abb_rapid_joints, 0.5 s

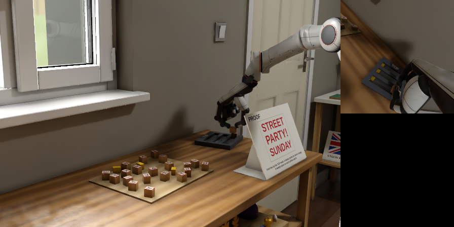R joints 42 36 75 10 57 -68, 629 -404 808, -15 3 -99, 99 -4 -15, 7, tips 24 46 155, 25 85 157, 9 64 90, -15 61 80, -32 60 72. Torso joints 349. Base. Camera 179 1162 1218, 42 -88 -21, -90 -43 1
MoveAbsJ [42.0,36.3,75.3,9.5,57.4,-67.8], vmax, fine, tool0;
g_MoveTo 7.1;
Set_thumb [24.3,46.3,155.3];
Set_index [25.4,85.0,157.0];
Set_middle [9.4,64.3,89.8];
Set_ring [-14.7,60.5,80.2];
Set_little [-31.6,59.7,72.5];
Set_torso [349.4];
Set_base [0.0,0.0,0.0];

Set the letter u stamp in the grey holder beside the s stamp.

MoveAbsJ [42.3,37.3,74.5,9.9,57.7,-69.2], vmax, fine, tool0;
g_MoveTo 0.0;
Set_thumb [25.5,59.4,149.8];
Set_index [27.2,73.8,151.5];
Set_middle [9.4,64.2,90.0];
Set_ring [-14.9,60.6,80.4];
Set_little [-31.0,59.7,72.3];
